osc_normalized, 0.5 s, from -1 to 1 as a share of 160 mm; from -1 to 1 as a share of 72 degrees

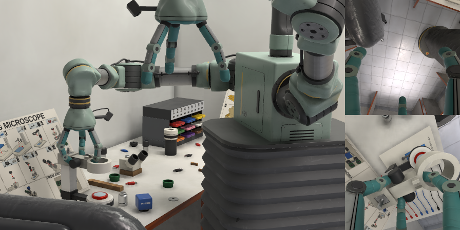R 564 -129 190, 1 -1 -100, 22 98 -1, 55, tips 0 -32 145, 40 23 147, -27 12 144. L 426 421 505, -1 0 -100, 0 -100 0, 142, tips 0 82 147, 71 -41 147, -71 -41 147. Base. Camera 692 1380 638, -25 -95 -21, -97 25 2

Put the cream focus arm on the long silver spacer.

[0.004, 0.002, 0.046, -0.003, -0.002, 0.000, 0.13, 0.000, -0.099, 0.025, 0.191, 0.118, 0.057, -0.135, 0.040, 0.043, 0.000, 0.000, 0.000, 0.000, 0.000, 0.000, -1.00, 0.000, 0.000, 0.000, 0.000, 0.000, 0.000, 0.000, 0.000, 0.000, 0.000, 0.000, 0.000]
